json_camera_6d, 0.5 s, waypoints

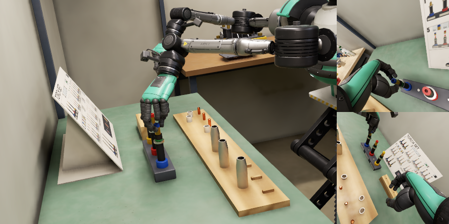R 3 -139 1449, 12 94 32, -73 30 -61, 29, tips 15 25 124, 23 69 126, 6 69 125, -10 40 66, -21 39 59. L -32 35 1091, 11 94 32, 60 -32 73, 18, tips 15 -30 124, 24 -63 126, 7 -63 125, -10 -40 66, -21 -39 59. Base. Camera 519, -12 -94 -32
{"right": {"position": [0.003, -0.139, 1.449], "rotation": [0.674, 0.157, -0.722, -0.728, 0.304, -0.614], "gripper": 0.029, "thumb": [0.015, 0.025, 0.124], "index": [0.023, 0.069, 0.126], "middle": [0.006, 0.069, 0.125], "ring": [-0.010, 0.040, 0.066], "little": [-0.021, 0.039, 0.059]}, "left": {"position": [-0.032, 0.035, 1.091], "rotation": [-0.791, -0.109, 0.602, 0.601, -0.323, 0.731], "gripper": 0.018, "thumb": [0.015, -0.030, 0.124], "index": [0.024, -0.063, 0.126], "middle": [0.007, -0.063, 0.125], "ring": [-0.010, -0.040, 0.066], "little": [-0.021, -0.039, 0.059]}, "base": [0.000, 0.000, 0.000]}

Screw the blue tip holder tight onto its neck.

{"right": {"position": [0.003, -0.139, 1.449], "rotation": [0.674, 0.157, -0.722, -0.728, 0.304, -0.614], "gripper": 0.029, "thumb": [0.015, 0.025, 0.124], "index": [0.023, 0.069, 0.126], "middle": [0.006, 0.069, 0.125], "ring": [-0.010, 0.040, 0.066], "little": [-0.021, 0.039, 0.059]}, "left": {"position": [-0.032, 0.034, 1.092], "rotation": [-0.984, 0.081, 0.156, 0.121, -0.329, 0.937], "gripper": 0.000, "thumb": [0.016, -0.036, 0.124], "index": [0.024, -0.053, 0.126], "middle": [0.007, -0.057, 0.125], "ring": [-0.010, -0.040, 0.066], "little": [-0.021, -0.039, 0.058]}, "base": [0.000, 0.000, 0.000]}
